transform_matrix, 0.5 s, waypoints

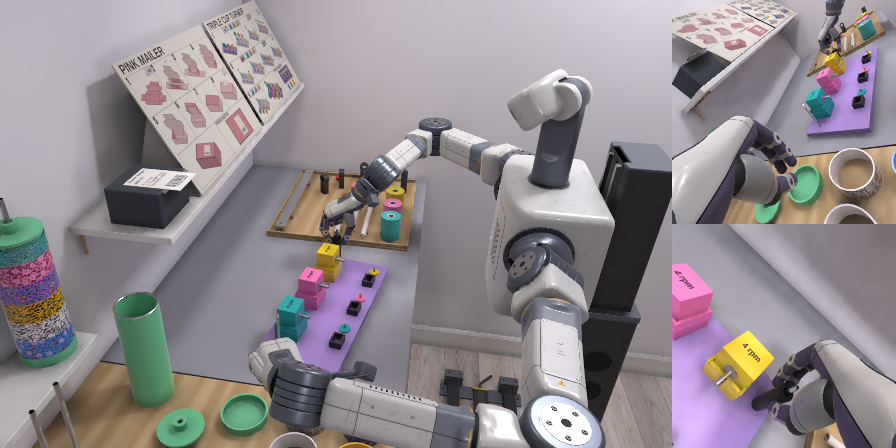R 507 -169 90, 2 0 -100, 99 10 2, 15, tips 16 31 124, 24 61 125, 7 61 125, -10 42 56, -22 41 51. L 489 424 172, 17 -29 -94, -47 81 -34, 5, tips 15 -37 124, 24 -57 125, 6 -56 126, -10 -40 66, -22 -39 60. Base. Camera 290 1060 861, 15 -85 -50, -98 -18 1
right matrix: -0.104 0.994 0.018 0.507 0.995 0.104 0.003 -0.169 0.001 0.018 -1.000 0.090; gripper: 0.015; thumb: 0.016 0.031 0.124; index: 0.024 0.061 0.125; middle: 0.007 0.061 0.125; ring: -0.010 0.042 0.056; little: -0.022 0.041 0.051
left matrix: -0.866 -0.470 0.172 0.489 -0.500 0.815 -0.293 0.424 -0.002 -0.340 -0.940 0.172; gripper: 0.005; thumb: 0.015 -0.037 0.124; index: 0.024 -0.057 0.125; middle: 0.006 -0.056 0.126; ring: -0.010 -0.040 0.066; little: -0.022 -0.039 0.060
base: 0.000 0.000 0.000

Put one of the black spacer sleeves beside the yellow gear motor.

right gripper: 0.035; thumb: 0.015 0.021 0.124; index: 0.024 0.072 0.126; middle: 0.007 0.072 0.125; ring: -0.010 0.041 0.063; little: -0.021 0.040 0.056
left middle: 0.006 -0.056 0.125; ring: -0.010 -0.041 0.066; little: -0.021 -0.039 0.060
